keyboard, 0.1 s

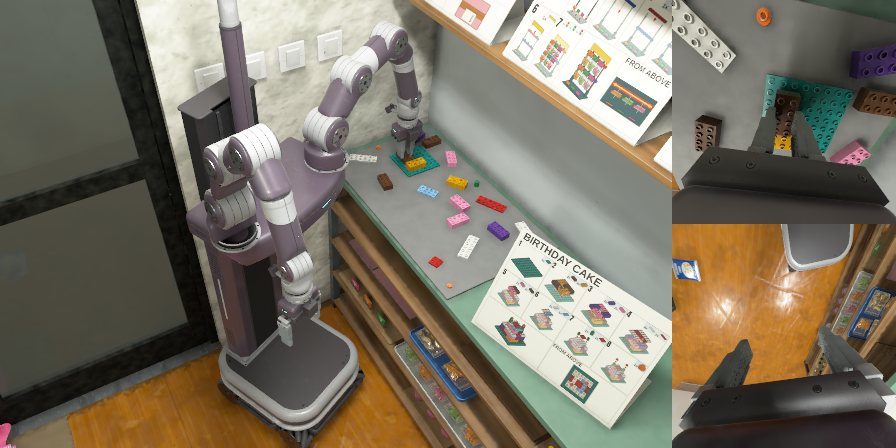R -106 1265 929, 0 100 0, 61 0 79, 94. L 215 1361 1723, 0 100 0, 89 0 46, 24. Base. Camera 2231, -1 70 71, 100 2 0

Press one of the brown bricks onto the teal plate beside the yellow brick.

L> x10
